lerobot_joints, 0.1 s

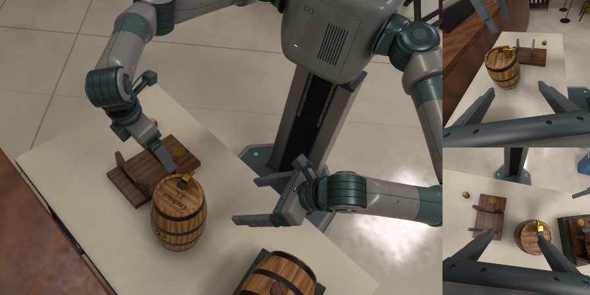R joints 98 14 -87 47 -71 108 -132, 716 -119 284, -29 14 -95, 21 97 8, 112. L joints 71 45 -61 99 -78 69 -33, 652 122 233, 11 -70 -71, -99 -16 0, 112. Torso joints 752. Base. Camera 1166 328 1101, -54 -32 -78, -59 80 8
{"right_j1.pos": 97.9, "right_j2.pos": 13.9, "right_j3.pos": -86.5, "right_j4.pos": 46.9, "right_j5.pos": -71.1, "right_j6.pos": 108.0, "right_j7.pos": -131.5, "right_grip.pos": 87, "left_j1.pos": 70.9, "left_j2.pos": 45.2, "left_j3.pos": -60.7, "left_j4.pos": 99.0, "left_j5.pos": -77.5, "left_j6.pos": 68.6, "left_j7.pos": -33.2, "left_grip.pos": 87, "t1.pos": 752.1, "forward.pos": 0.0, "left.pos": 0.0, "turn_left.pos": 0.0}

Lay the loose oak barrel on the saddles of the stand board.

{"right_j1.pos": 93.9, "right_j2.pos": 19.5, "right_j3.pos": -84.8, "right_j4.pos": 46.3, "right_j5.pos": -67.8, "right_j6.pos": 103.1, "right_j7.pos": -117.0, "right_grip.pos": 87, "left_j1.pos": 70.5, "left_j2.pos": 44.7, "left_j3.pos": -60.9, "left_j4.pos": 98.3, "left_j5.pos": -77.9, "left_j6.pos": 68.2, "left_j7.pos": -33.7, "left_grip.pos": 87, "t1.pos": 752.0, "forward.pos": 0.0, "left.pos": 0.0, "turn_left.pos": 0.0}
